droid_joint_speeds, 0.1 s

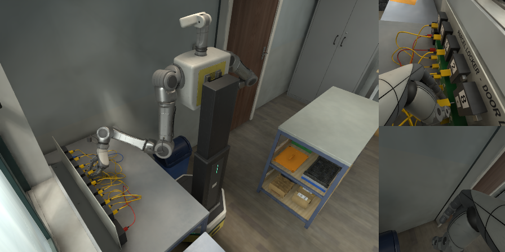R joints -6 60 -63 136 -18 -91 127, 328 -322 128, 13 11 -99, 64 -77 0, 17, tips 15 27 134, 16 75 135, 7 46 80, -11 43 71. L joints -15 8 36 112 -20 -100 159, 179 679 143, 31 63 -71, 91 3 42, 5, tips 16 -35 133, 17 -64 136, 7 -48 68, -11 -47 60. Torso joints 916. Base. Camera -790 914 1146, 56 -57 -61, -69 -72 4

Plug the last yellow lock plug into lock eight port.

[0.00, 0.00, 0.00, 0.00, 0.00, 0.00, 0.00, 0.83, 0.000, 0.000, 0.000, 0.000, 0.000, 0.000, 0.000, 0.000, 0.000, 0.000, 0.000, 0.000, 0.01, 0.02, 0.01, -0.06, -0.01, 0.08, 0.02, 1.00, 0.000, 0.000, 0.000, 0.000, 0.000, 0.000, 0.000, 0.000, 0.000, 0.000, 0.000, 0.000, 0.000, 0.000, 0.000, 0.00]
